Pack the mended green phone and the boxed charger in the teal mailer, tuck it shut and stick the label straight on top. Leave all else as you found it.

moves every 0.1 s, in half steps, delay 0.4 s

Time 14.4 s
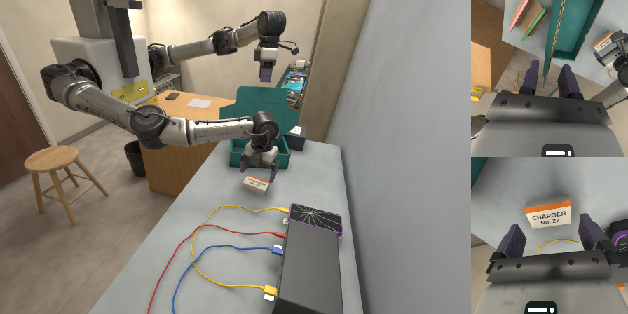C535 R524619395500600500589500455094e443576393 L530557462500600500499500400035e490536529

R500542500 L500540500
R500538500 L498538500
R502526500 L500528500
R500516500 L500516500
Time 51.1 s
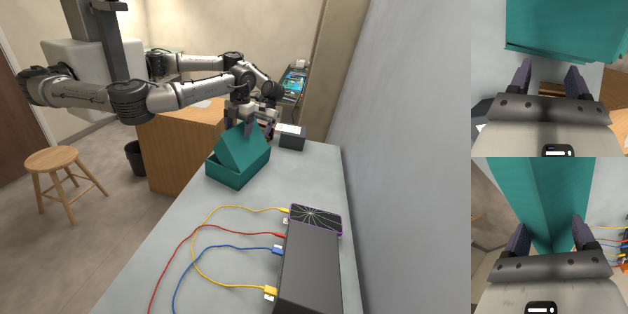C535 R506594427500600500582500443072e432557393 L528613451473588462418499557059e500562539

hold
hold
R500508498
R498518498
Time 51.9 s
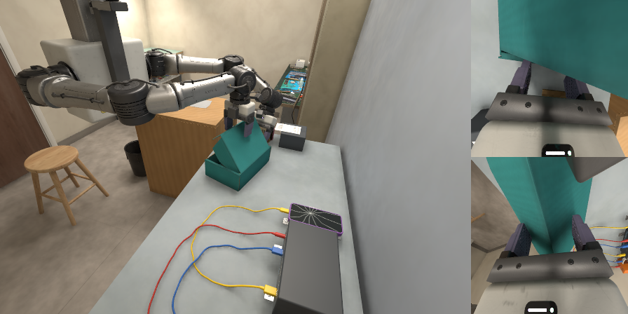C535 R506596427500600500582500443072e432558393 L528617450473588461418500557059e500564539

R494544502490500488500
R494542502488500484500
R490542506490500486497
R484536510492500490500
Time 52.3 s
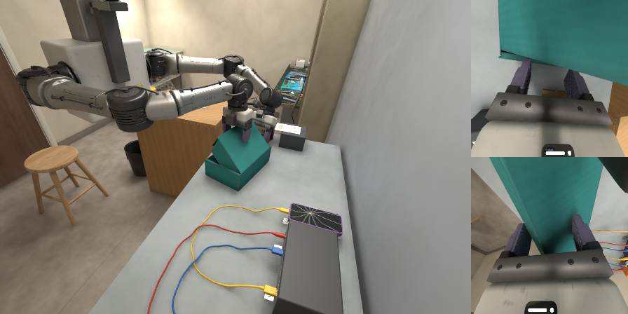C535 R505604427504600497582495443072e431562390 L528617450473588461418500557059e500564539

R476532515502500504509
R469528519512500516500 L502502502
R469526519513500520500 L506486510
R478524515513498520500 L510466516
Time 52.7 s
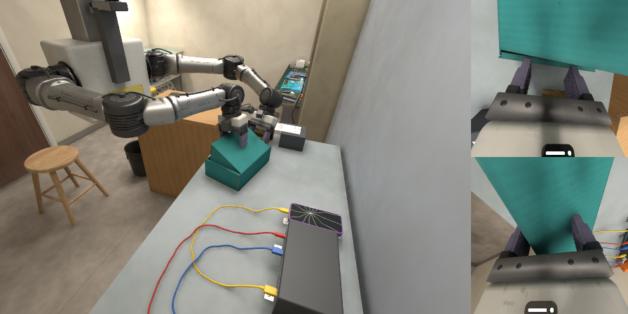C535 R503610429514599490581483444073e429564386 L528617450473588461418500557059e500564539

R486520512 L511458520e498476514
R494512508504500506500 L510464516e498478512
L504478508
hold
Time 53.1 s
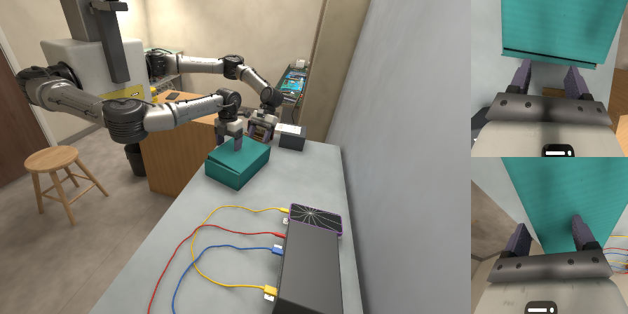C535 R498615431503600498582497443072e429569386 L529614452473588461418500557059e500563540

L500502502
hold
hold
hold
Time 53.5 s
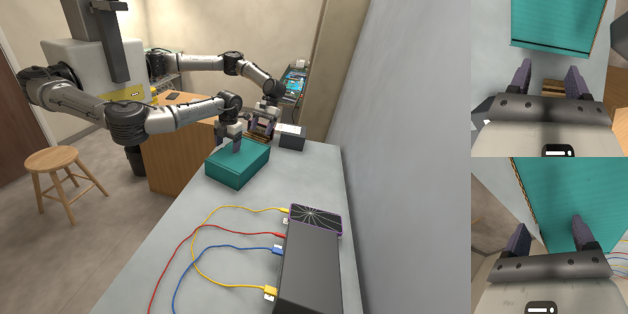C535 R497616432501600500582499443072e429570387 L530609454473588461418500557059e500560541

R498504502
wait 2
R498492502502500502495 L506498512500496492500
R496478498504500500480 L517492527501490480500
R495460482506500496500 L533486545501482462500
R493452462510498494466 L546480559502474448500
R490458436514498490500 L552476568502470440500e476466579
R484472418518500487464e446498420 L554476572502470436500e474472573
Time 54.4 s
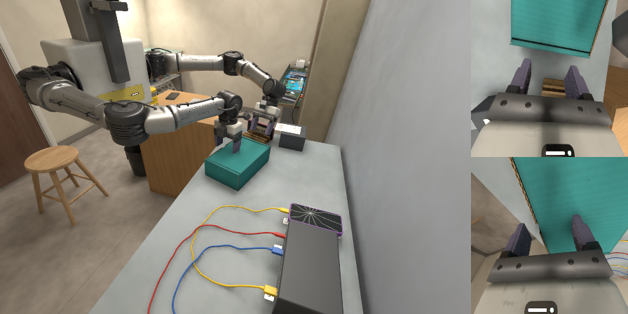C535 R497615432500600500582500443072e429569386 L531609456478589461417503555059e499559545

R479484407522500487500 L552482574502468436500e474484565
R479490401522500487468 L552490576502468436500e476502557
R481492401522500485500 L546498567502472442500
R481492403522500485483 L538504555501478452500
